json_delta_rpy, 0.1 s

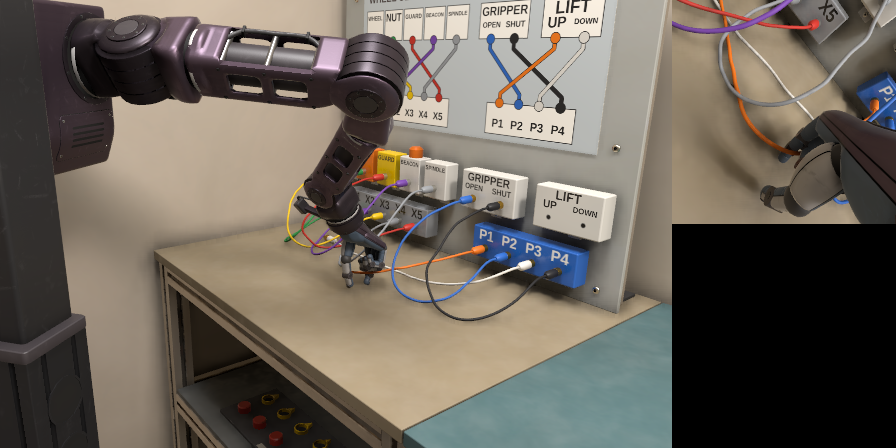R 320 -414 15, -14 1 -99, 81 -57 -12, 17, tips 13 19 104, 13 60 105, 5 37 62, -8 34 56, -18 33 50. Base. Camera -652 -627 408, 93 25 -28, 26 -97 1

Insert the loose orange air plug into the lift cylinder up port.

{"arm": {"position": {"x": -1.7, "y": 1.2, "z": 0.0}, "grip": 0.20}}
